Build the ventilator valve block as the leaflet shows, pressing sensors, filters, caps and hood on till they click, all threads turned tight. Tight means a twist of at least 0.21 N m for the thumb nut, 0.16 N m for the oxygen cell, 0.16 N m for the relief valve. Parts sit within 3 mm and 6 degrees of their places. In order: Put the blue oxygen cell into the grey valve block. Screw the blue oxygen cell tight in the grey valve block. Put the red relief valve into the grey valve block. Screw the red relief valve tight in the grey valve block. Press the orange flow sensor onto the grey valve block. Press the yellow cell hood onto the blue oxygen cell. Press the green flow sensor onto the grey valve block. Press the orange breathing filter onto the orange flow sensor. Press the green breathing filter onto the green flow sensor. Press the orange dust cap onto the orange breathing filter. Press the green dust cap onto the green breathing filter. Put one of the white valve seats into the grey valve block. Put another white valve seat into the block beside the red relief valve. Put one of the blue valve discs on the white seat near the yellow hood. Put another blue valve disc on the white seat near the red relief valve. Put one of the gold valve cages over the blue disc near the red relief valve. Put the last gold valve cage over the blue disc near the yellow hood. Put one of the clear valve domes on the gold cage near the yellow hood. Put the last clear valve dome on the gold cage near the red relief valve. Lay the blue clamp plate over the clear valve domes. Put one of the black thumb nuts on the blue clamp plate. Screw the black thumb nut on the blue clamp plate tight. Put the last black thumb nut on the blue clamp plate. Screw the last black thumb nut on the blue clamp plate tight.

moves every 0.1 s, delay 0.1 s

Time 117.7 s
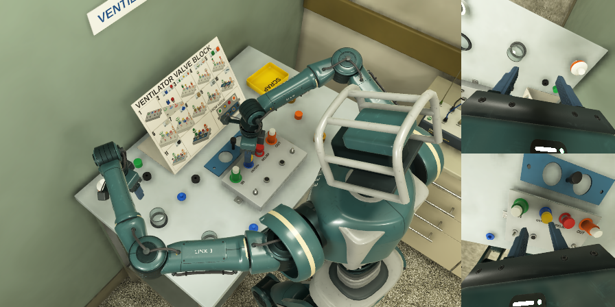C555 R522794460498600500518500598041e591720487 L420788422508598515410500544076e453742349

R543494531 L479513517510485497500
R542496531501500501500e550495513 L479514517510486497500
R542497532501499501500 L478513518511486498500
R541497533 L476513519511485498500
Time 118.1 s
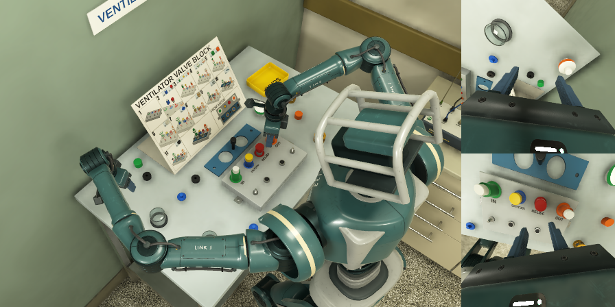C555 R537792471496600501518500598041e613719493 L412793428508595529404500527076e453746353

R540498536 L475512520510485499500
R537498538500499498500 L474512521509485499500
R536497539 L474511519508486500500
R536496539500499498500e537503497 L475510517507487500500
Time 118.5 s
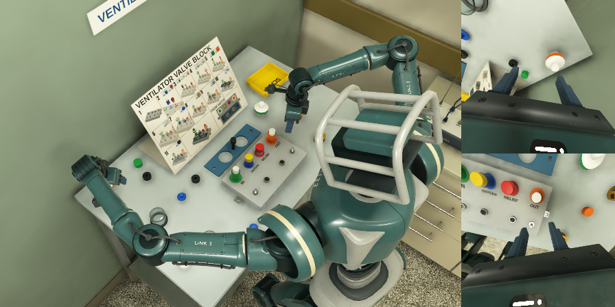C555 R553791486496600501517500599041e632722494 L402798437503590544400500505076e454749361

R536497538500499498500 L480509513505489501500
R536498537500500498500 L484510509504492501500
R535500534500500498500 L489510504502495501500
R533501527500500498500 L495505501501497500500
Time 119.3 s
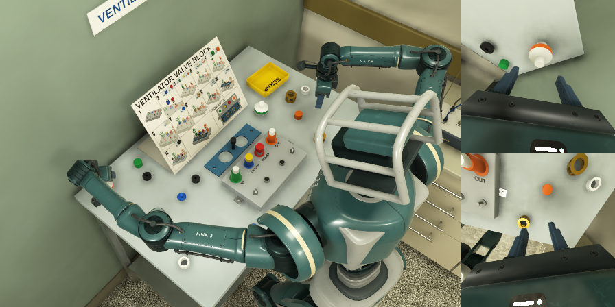C555 R580791509500600500516500599041e653727490 L393802442495586550401500489076e455752368

R502501500
hold
hold
hold
L500507501
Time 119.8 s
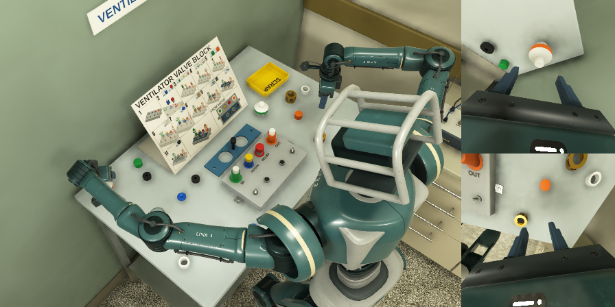C555 R581791509500600500516500599041e654728490 L393802442495586550401500489076e455752368

R500500500 L500514502500501501500
L501522502
L501525501
L500525500
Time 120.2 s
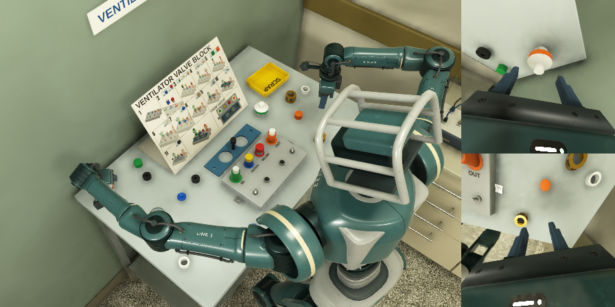C555 R581791509500600500516500599041e654728490 L393810442494586550400499490076e456755370

L500522500
L500518500
L501514500
L500507500
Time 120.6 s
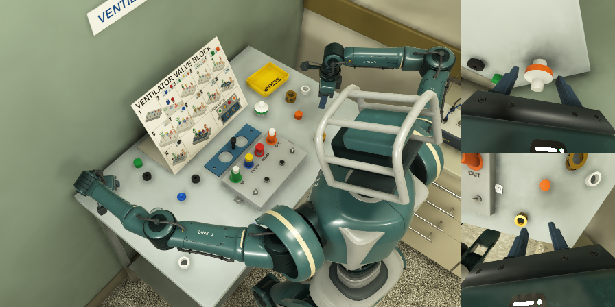C555 R581791509500600500516500599041e654728490 L393818442494586550400499490076e457759373

hold
L500500500
L500500500500500500467
hold
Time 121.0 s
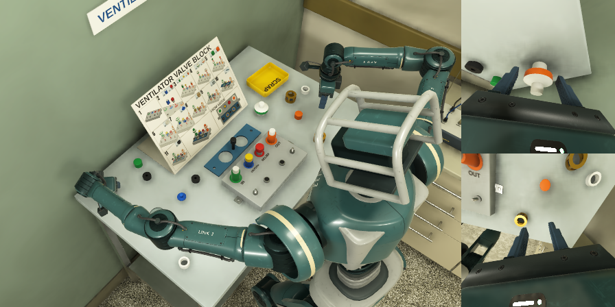C555 R581791509500600500516500599041e654728490 L393819442494586550400499490069e457759373

hold
hold
hold
hold
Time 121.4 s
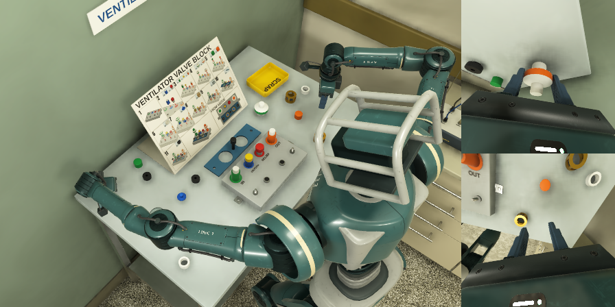C555 R581791509500600500516500599041e654728490 L393819442494586550400499490052e457759373

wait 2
L501489498
L502478497
L506467493500499500500
L515463493
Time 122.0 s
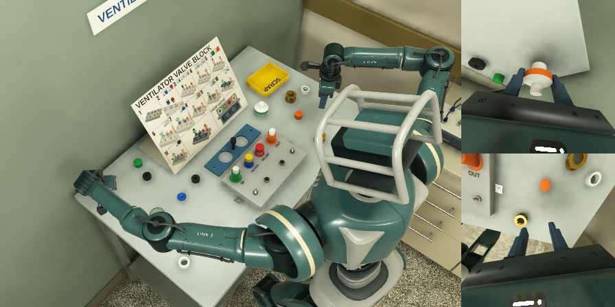C555 R581791509500600500516500599041e654728490 L394811441494586550401499490052e455756366

L528463496500498500500e494479457
L540465502501498499500e496480462
L549472509501497499500
L551479513501496499500
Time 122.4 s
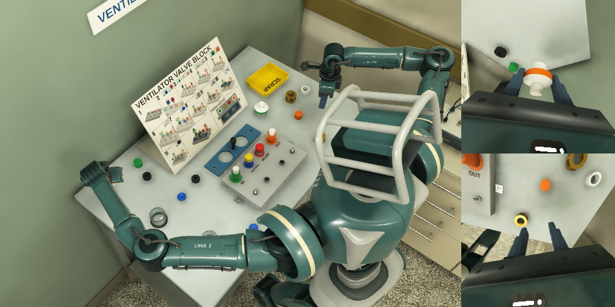C555 R581791509500600500516500599041e654728490 L406798440493586550401499487052e453748350

L554485517501496500500
L555488517500495500500
L555491518500495499500
L554493518500494499500
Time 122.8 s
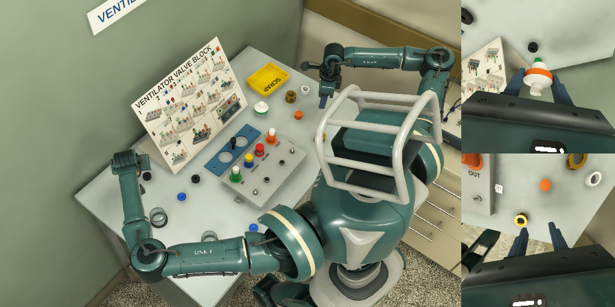C555 R581791509500600500516500599041e654728490 L429792447489586550402499480052e453746347

L554494518500493499500
L555495517500492499500e499494518
L555496516500491499500e499492523
L555496516499491499500e500495530
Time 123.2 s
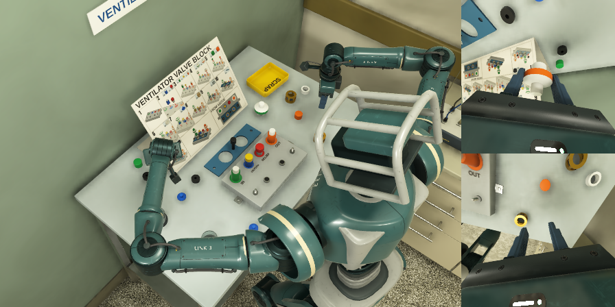C555 R581791509500600500516500599041e654727490 L451790454485586548405500470052e453743354

L555497516499491499500e502498535
L554498515499491499500e504498538
L555499515499491499500e507498543
L555499516499491499500e511496547
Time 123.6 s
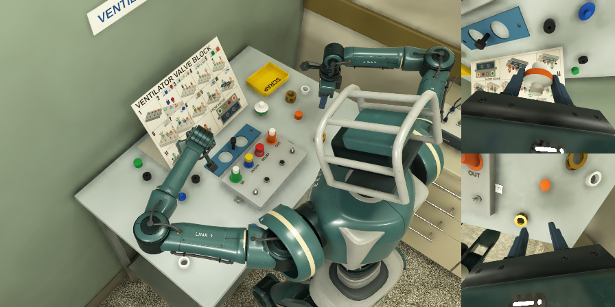C555 R581791509500600500516500599041e654727490 L477789460478587543410500456052e455742370

L555499517500492499500
L555499517500493499500
L554499518500494499500
L554500518500494499500
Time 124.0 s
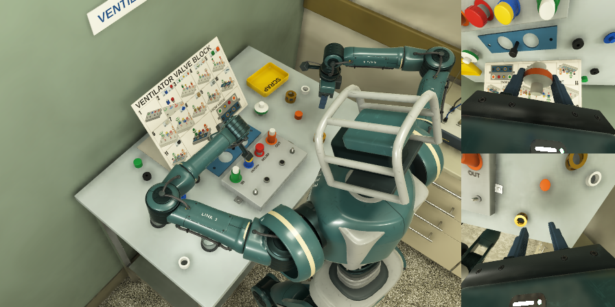C555 R581791509500600500516500599041e654728490 L497789467475588541415500448052e463742391

L554500519500496500500
L554500521501497500500e535497545
L552500523501497500500
L550501524501498500500
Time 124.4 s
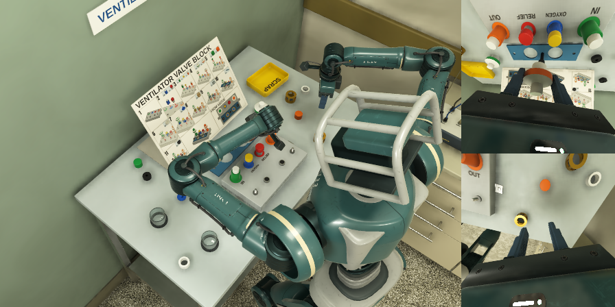C555 R581791509500600500516500599041e654728490 L519789475472588540418500443052e477741410

L543502524501499500500
L533503524
L519504523501500500500
L508505520
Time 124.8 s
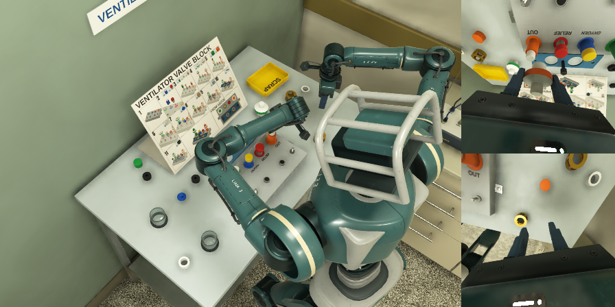C555 R581791509500600500516500599041e654728490 L536790486471587540419500441052e491742420

L501503512
hold
hold
hold
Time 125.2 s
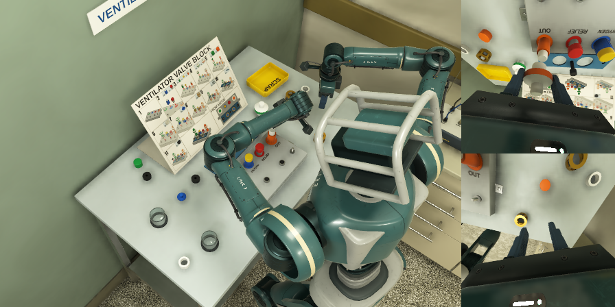C555 R581791509500600500516500599041e654728490 L536791489471587540419501441052e493743421

L500500500500500501500
hold
hold
hold
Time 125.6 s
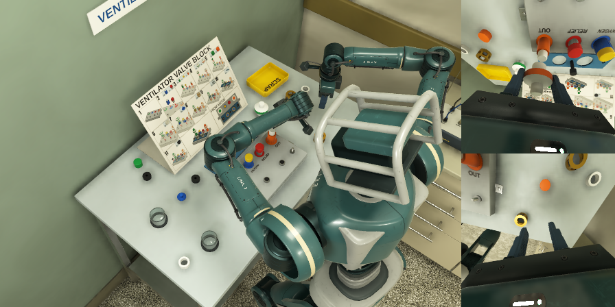C555 R581791509500600500516500599041e654728490 L536791489471587540419500441052e493742421

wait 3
L500501499
L499503498
L499505498500500501500
L499506499
L500506499
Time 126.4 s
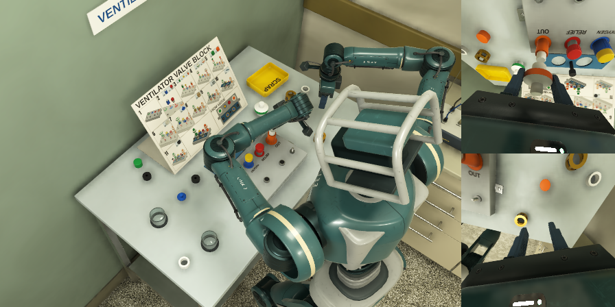C555 R581791509500600500516500599041e654728490 L536793489470586540419499441052e493743421

L499506499
L499506500
L500506500
L501506500
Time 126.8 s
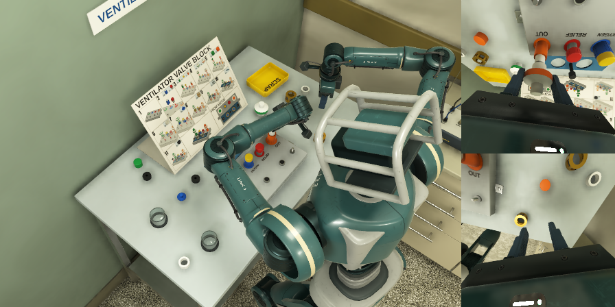C555 R581791509500600500516500599041e654728490 L535795488470587540419499441052e493744421

L501506500
L500506500
L500506500
L500506500
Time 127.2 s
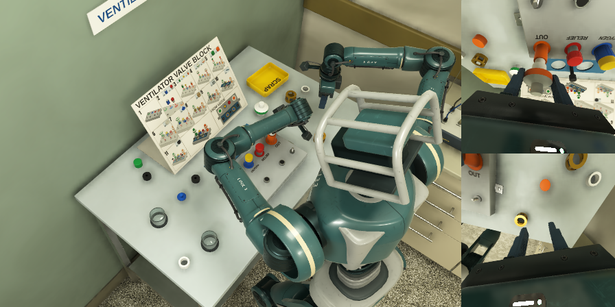C555 R581791509500600500516500599041e654728490 L536798488470587540419499441052e493746421

L500506500
L500506500
L500505500
L500504500
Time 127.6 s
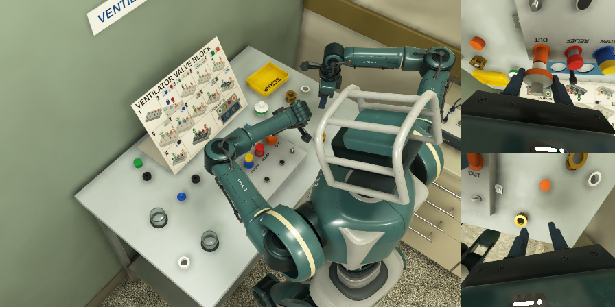C555 R581791509500600500516500599041e654728490 L535800488470587540419499441052e493747421

hold
hold
L500506500
L500509500
L500512500
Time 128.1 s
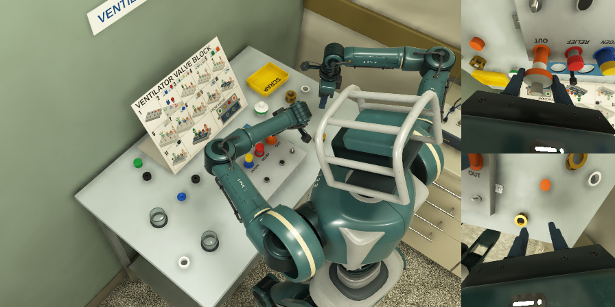C555 R581791509500600500516500599041e654728490 L536801488469586541419499441052e493747421

L500514500
hold
hold
L500508500498500499500
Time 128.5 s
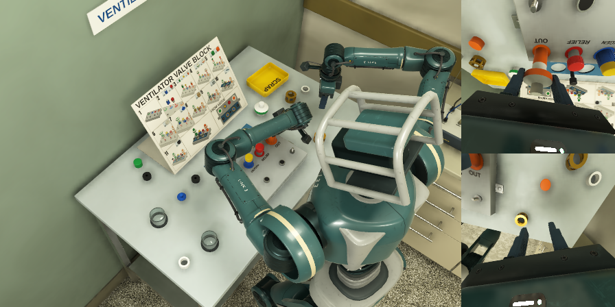C555 R581791509500600500516500599041e654728490 L535801488469586541419499441052e493748421

L500503500
L500499500
L500497500
hold
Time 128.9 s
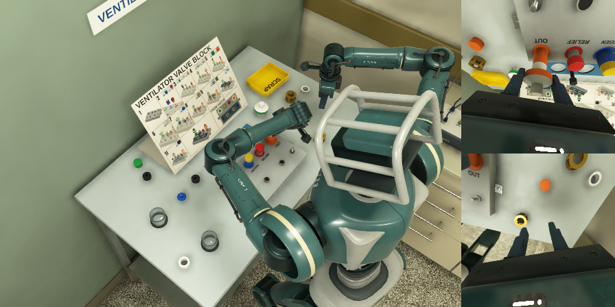C555 R581791510500600500516500599041e654728490 L535801488469586540419499441052e493747421

hold
L500500500500500500500
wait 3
L500500500500500500514
hold
hold
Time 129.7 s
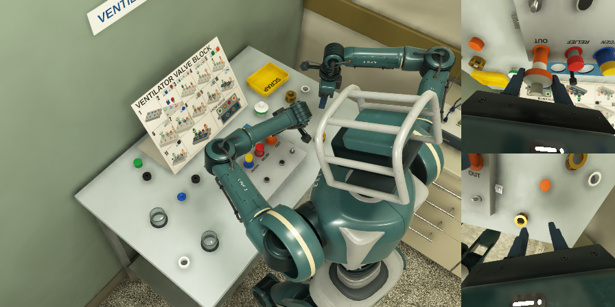C555 R581791509500600500516500599041e654728490 L535801489469586540419499441064e493747421

hold
R497500501500500499534 L500496499
R490498504500501498500 L500485500
R481499508499503497500 L499472501
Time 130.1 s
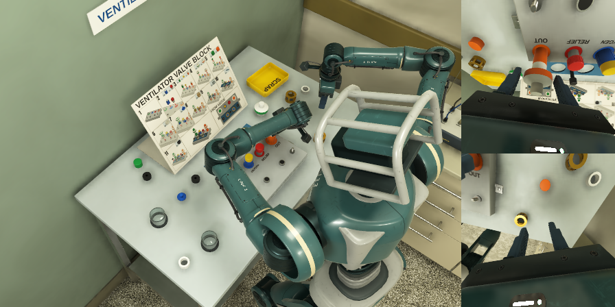C555 R580791510501600500516500599051e651727491 L535799488469586540419499441066e493746421

R473503511499505496500 L498463501
R466509512499507495500 L492462496499501499500
R459512513499510496500 L479468485498502498500
R453514512499512498500 L467478475497504498500
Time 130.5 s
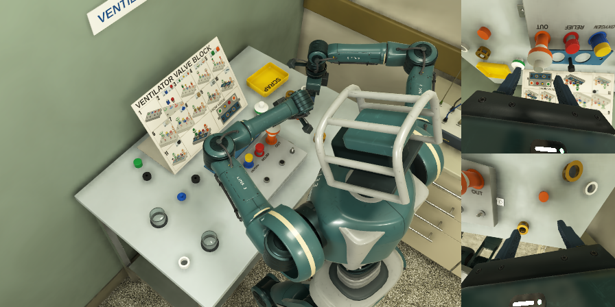C555 R566794515507600498527500596075e633726495 L532783486471587540418499443066e489739418

R450515511501513500500 L461491467497505498500
R450515510502512503500 L460502463497506498500
R451513512502509505500 L461507461496505497500
R455511514502505505500 L461505460496505497500
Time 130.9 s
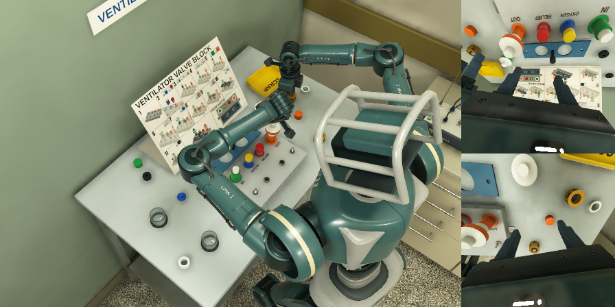C555 R545800520505600498542500591075e613731496 L516782471477590538414500449066e471739403

R461510514502501504500 L461500460496504498500
R469509513502498503500 L462494460496503498500
R478509511501497502500 L462488461496502498500
R486509508501498501500 L462485462496500498500
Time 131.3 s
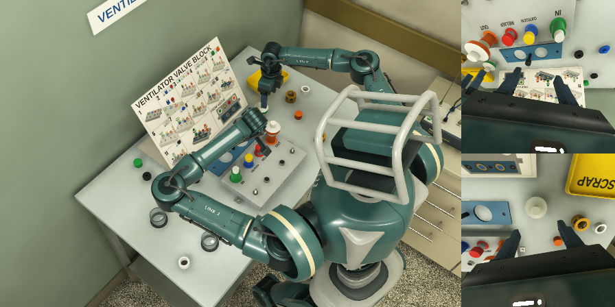C555 R531804525501600499541500591075e598736493 L500780455482592534411500454066e459740382

L461484462496498498500
L460484463496497499500e489493450
L459486464497496499500e493494450
R500500501 L457488465497495499500
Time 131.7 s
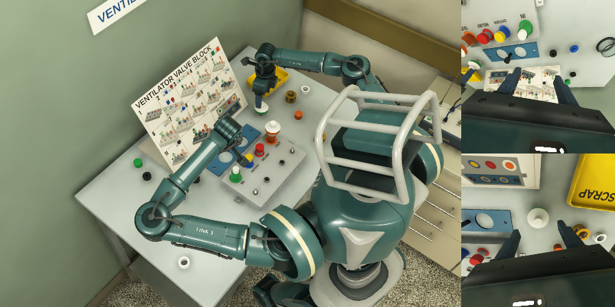C555 R530806526500600500541500591075e596737493 L485774441483594530413500451066e454738361

L456491466497494499500
L456494469498494499500
L459497475498495499500
L466500483498496499500
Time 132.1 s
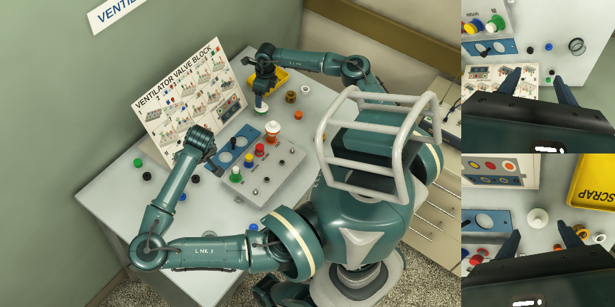C555 R530805526500600500541500591075e596738493 L467771427483595526417501445066e454739344

L473503493498496500500
L481504499
L491502502
L497501501
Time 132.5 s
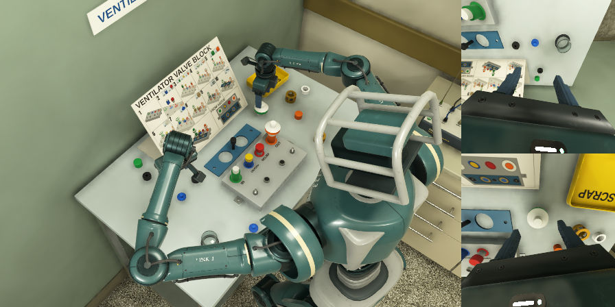C555 R530806526500600500541500591075e596738493 L457772425483596524419500441066e454740341

hold
hold
R499507500
R498515500
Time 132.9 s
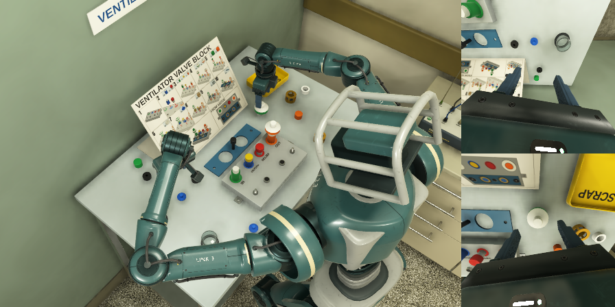C555 R530807526500600500541500591075e596738493 L457772425483596524419500441066e454740341

R498522500
R499525500
R500526500e497511499
R500523501e495510498
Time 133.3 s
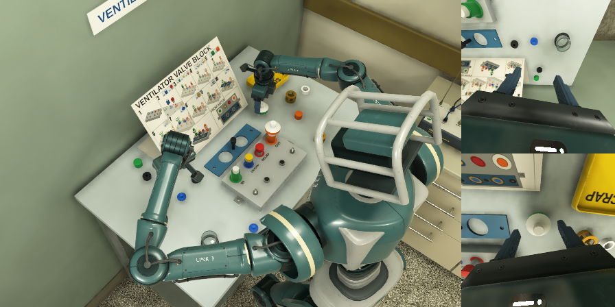C555 R529817526500600500541500591075e594743492 L457772425483596524419500441066e454740341

R500519500e497507498
R500514500e497508499
R500507500
R500502500
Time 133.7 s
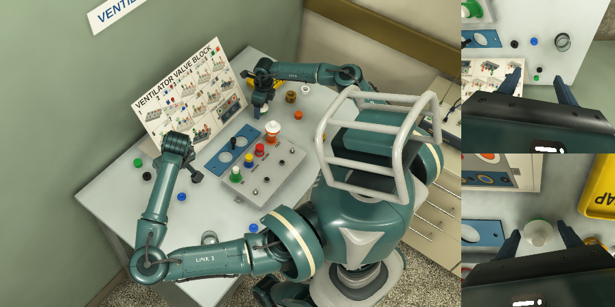C555 R529822526500600500541500591075e593746491 L457772425483596524419500441066e454740341

hold
R500500500500500500467
hold
hold
hold
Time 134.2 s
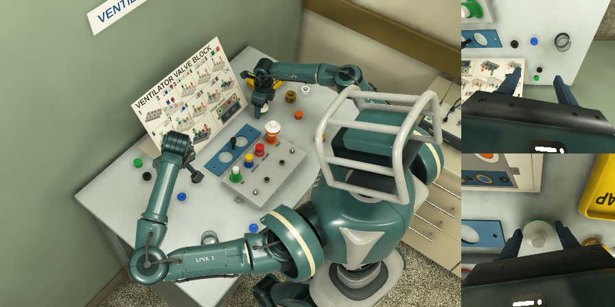C555 R529822526500600500541500591058e593746491 L457772425483596524419500441066e454740341

hold
hold
hold
hold
R501490499
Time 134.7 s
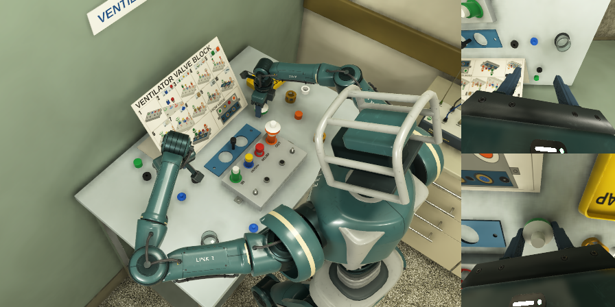C555 R529822526500600500541500591052e593746491 L457772425483596524419500441066e454740341

R502479496500499500500
R501469488500495500500
R498466479500491500500
R490465469500486500500
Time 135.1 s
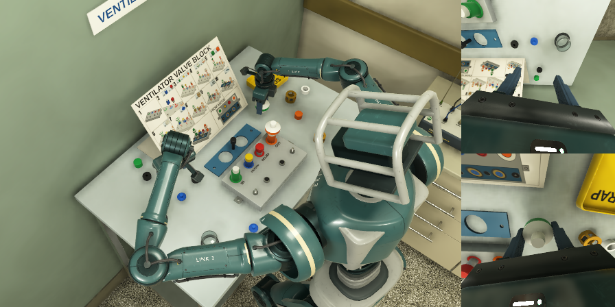C555 R529811521500600500535500594052e597739493 L457772425483596524419500441066e454740341

R484468461500483500500
R479474455500481500500
R477480453500481501500
R476487451500481501500
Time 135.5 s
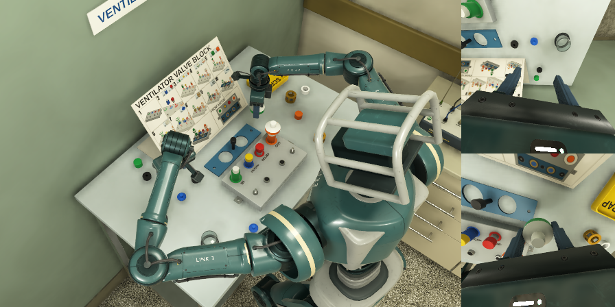C555 R520799501499600501506499600052e595731492 L457772425483596524419500441066e454740341

R477490449500481501500e484491491
R479493449499481501500e483491490
R480494448499482501500
R481494447500482501500
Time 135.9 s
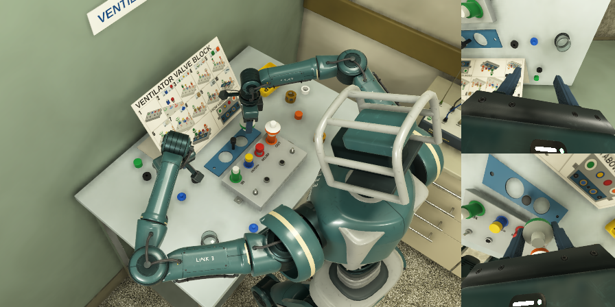C555 R513797482498600500482500598052e588728487 L457772425483596524419500441066e454740341

R483493446500481500500
R486492446500481500500
R488492449500482499500
R490494454500484499500
